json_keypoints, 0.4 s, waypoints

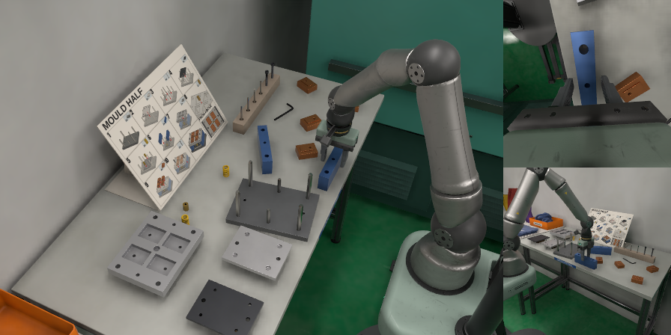R 397 -230 914, 0 0 -100, 100 -1 0, 49. Base. Camera 156 850 1991, 30 -63 -72, -91 -42 0
{"arm": {"points": [397.4, -229.4, 1034.3, 362.9, -229.1, 914.3, 431.8, -229.9, 914.3]}, "base": [0.0, 0.0, 0.000]}

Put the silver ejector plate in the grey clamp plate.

{"arm": {"points": [397.1, -230.1, 1022.6, 387.3, -230.2, 902.6, 407.5, -230.5, 902.6]}}
